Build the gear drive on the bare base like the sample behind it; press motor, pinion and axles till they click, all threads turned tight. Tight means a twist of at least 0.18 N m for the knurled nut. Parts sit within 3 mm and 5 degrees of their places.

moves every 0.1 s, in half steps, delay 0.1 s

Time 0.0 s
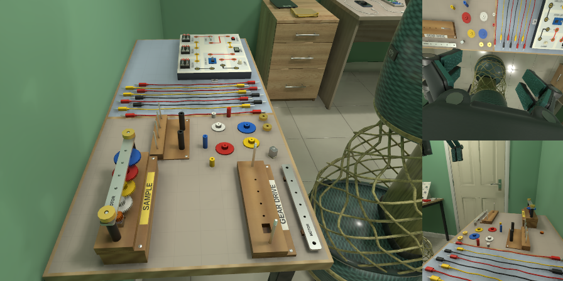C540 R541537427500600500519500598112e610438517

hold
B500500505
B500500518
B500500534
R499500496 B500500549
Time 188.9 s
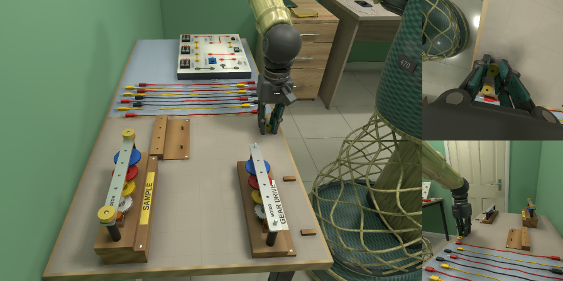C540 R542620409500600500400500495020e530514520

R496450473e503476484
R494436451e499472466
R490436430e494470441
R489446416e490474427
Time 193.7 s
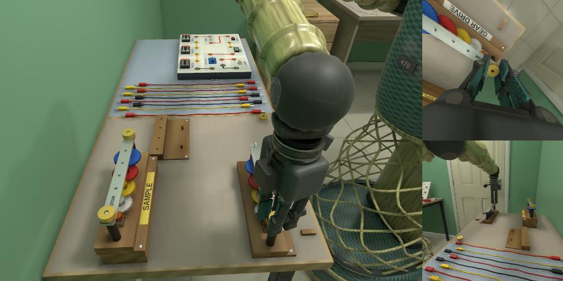C540 R529599318500600500531500405021e528527438

R500502500500588500500
R500500500500600500500e505478497
R500500500500602500500
R500500500500602500500e507478495
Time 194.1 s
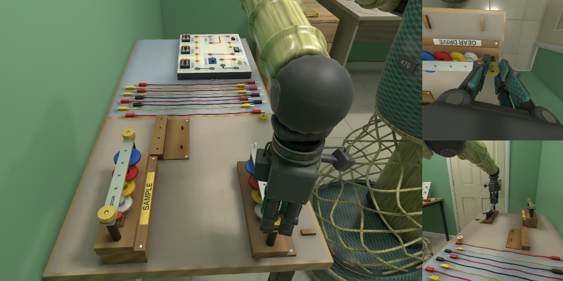C540 R529599318500600500461500408021e529522437

R500500500500602500500
R500500500500602500500e507478495
R500500500501602498500
R500500500501602498500e509476495
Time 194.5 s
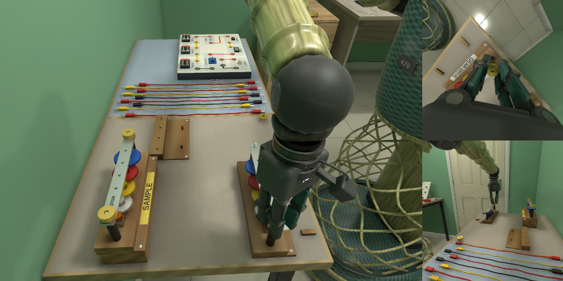C540 R529599318500600500407500462021e531517436

R501500498500600500500
R501500498500600500500e511474493
R501500498500602500500
R501500498500602500500e512472492
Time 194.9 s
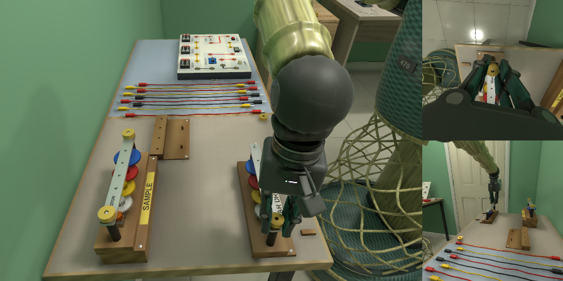C540 R529599318500600500407500538021e533511435

R501500498500602500500
R501500498500602497500e515470491
R501500498500602500500e516470490
R501500498500600500500
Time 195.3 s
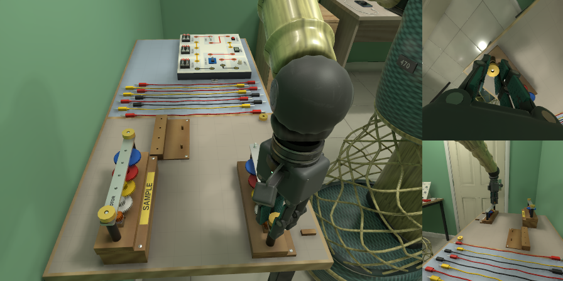C540 R529599318500600500461500592021e537504433

R501500498500600500500e521464486
R501500498500602500500
R501500498500602500500e525464485
R503500500500602500500
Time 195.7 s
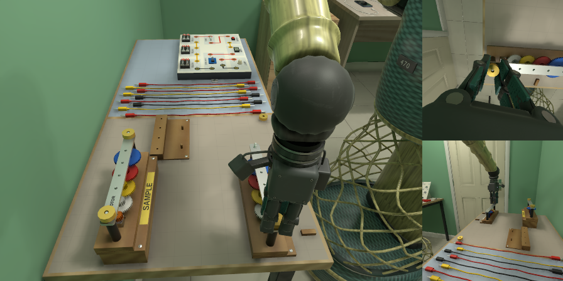C540 R528599318500600500536500593021e542496429

R503500500500602500500e528464482
R504500498500602500500
R504500498500594500500e532466477
R504500498500564500500
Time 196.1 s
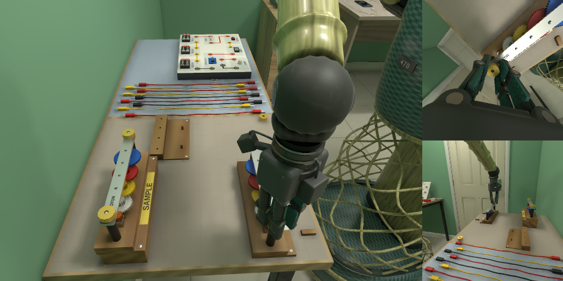C540 R528599318499600500590500543021e548488425

R504500498500524500510
R503500500500464500500
R500500500500416500500e468534523
R497500500500396500500
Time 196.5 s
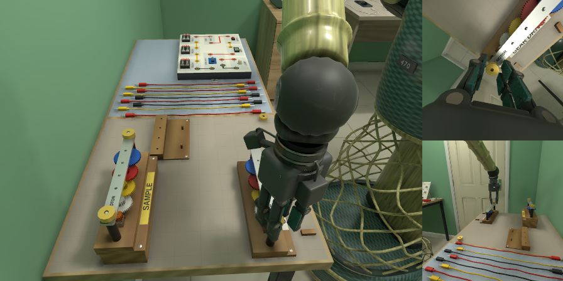C540 R529599318499600500580500560031e547490426

R497500500500394500500e464544525
R500498500500392500500
R502500501500392500500e471542520
R499500502500394500500
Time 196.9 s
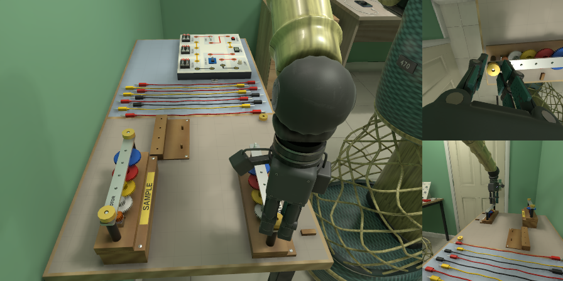C540 R529599318500600500510500599031e540499431

R500500500500394500500e476540514
R501500498500394500500e477540515
R500502500500394500500e480538512
R499500502499396502500e483534512
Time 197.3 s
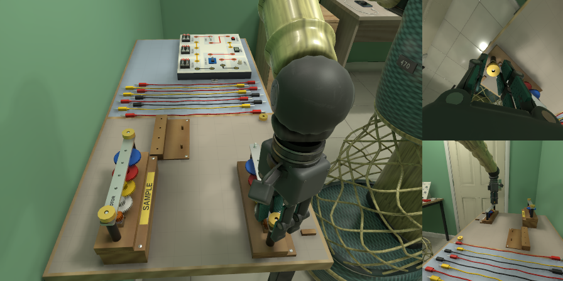C540 R529599318501600500435500576031e535508434

R500498500499398502500e485532509
R503500500500398500500
R500500500502398501500e489528507
R500500500500400500500
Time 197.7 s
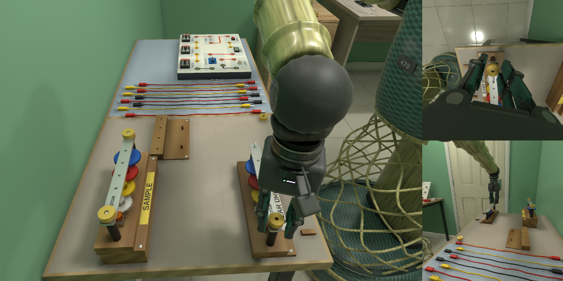C540 R529599318500600500400500508031e532514436

R499500502500400500500e489528507
R500500500499398502500e489530507
R500502500499398502500e491528505
R500500500500398500500e493524502
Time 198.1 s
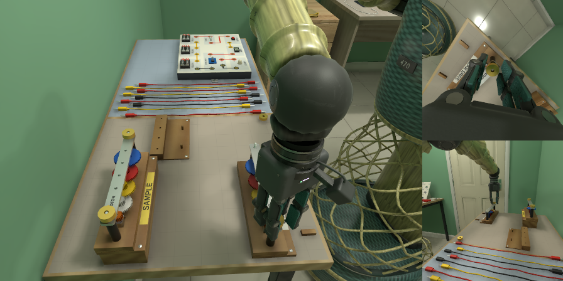C540 R529599318500600500423500436031e530521437

R500500500502398501500e495522503
R501500498499398502500
R503500500500398500500e495520503
R500498500500398500500e495522503
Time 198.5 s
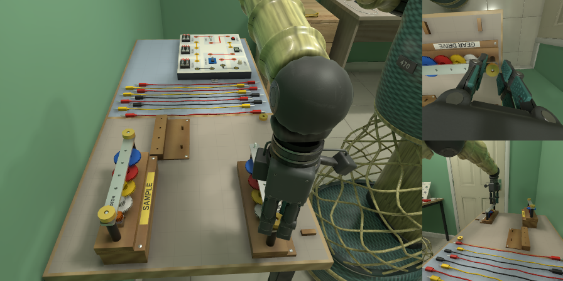C540 R529599318500600500491500400031e528525438

R500500500499398502500e495520503
R500500500499400502500e496516502
R500500500500400500500e496520502
R500500500502398501500
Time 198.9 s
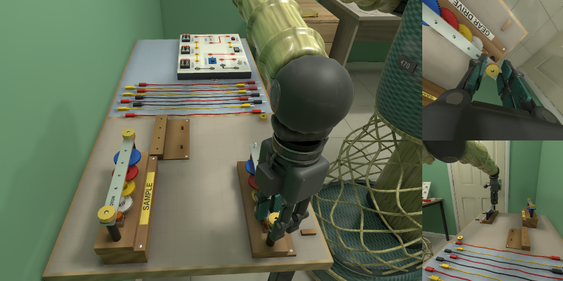C540 R529599318500600500563500423031e527529438

R500500500502398501500e498514499
R502498501500408500500
R499500502500446500500
hold
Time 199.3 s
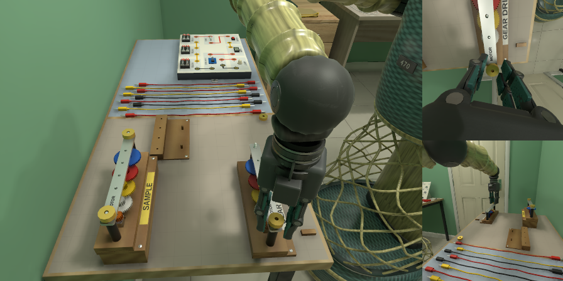C540 R529599318500600500597500474031e527531438

R501500498500498500500
Re499508502
hold
hold
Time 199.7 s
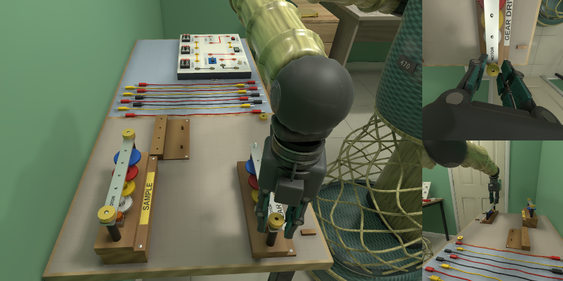C540 R529599318500600500597500475031e527532438

R500500500500542500487e501492498
R500500500500586500500e502488501
R500500500500600500500
R500498500500600500500e503486500
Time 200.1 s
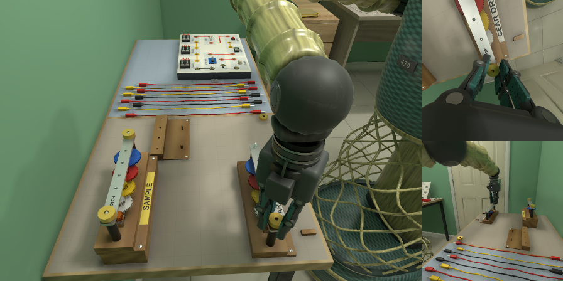C540 R529599318500600500572500431021e527529438

R500498500500600500500
R500498500500598500496e504482498
R500498500500580500500
R500498500500554500500e501494498
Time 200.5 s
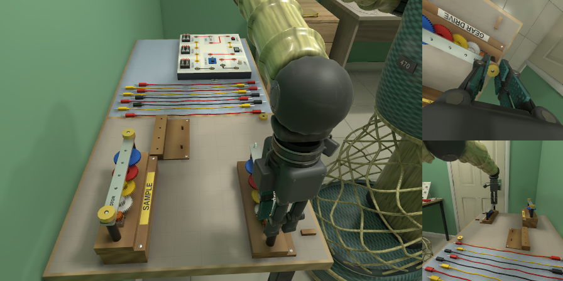C540 R529599318500600500511500401021e528526438

R500498500500538500500
R500498500500534500500
R500498500500534500500
R500498500500534500500
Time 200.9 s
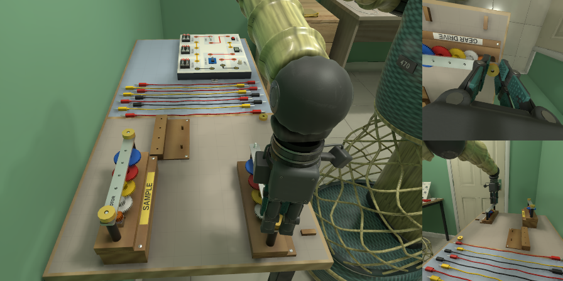C540 R529599318500600500482500402021e529525438

R500498500500548500500e501494498
R500498500500574500500
R500498500500592500500e505482497
R500498500500600500500
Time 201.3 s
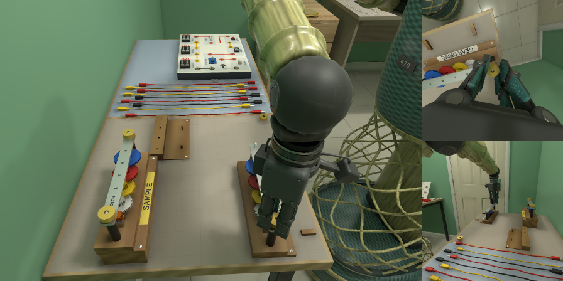C540 R529599318500600500435500424021e529522437

R500498500500602500500e508476494
R500498500501602498500
R500498500500604500500e509472495
R501498498500604500500e509476495
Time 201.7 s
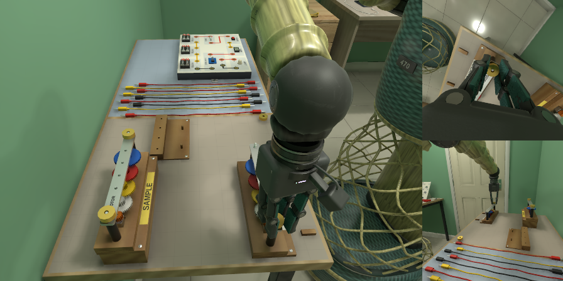C540 R529599318500600500400500492021e531516436

R501498498501604498500
R501498498500606500500e513468490
R501498498500606500500
R501498498500604500500e515468491
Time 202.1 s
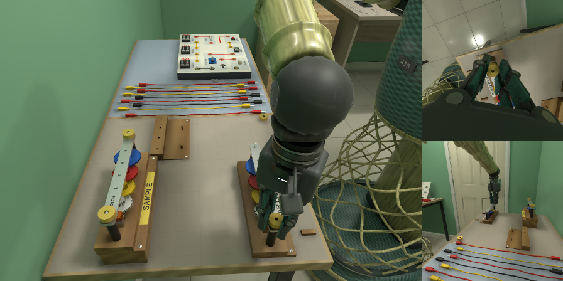C540 R529599318500600500425500566021e534509434

R501498498500604500500
R501498498498606499500e519464490
R501498498500606500500e520466488
R501498498500604500500
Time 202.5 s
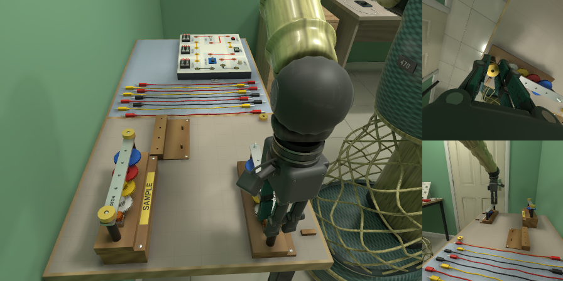C540 R529599318500600500496500600021e538502432

R501498498498604499500e524462483
R501498498500606500500e525464482
R501498498500606500500
R504498498500604500500e532460477
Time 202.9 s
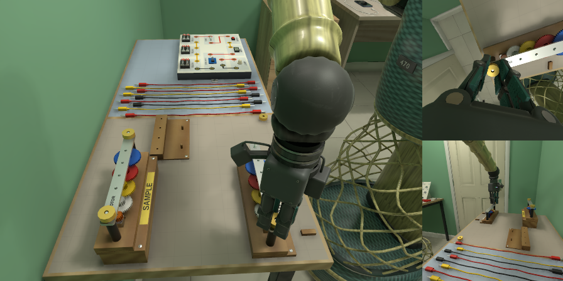C540 R528599318500600500569500573021e544493428

R504498498500590500500
R503498500500554500500
R503498500500506500510
R503498500500448500500e479524514
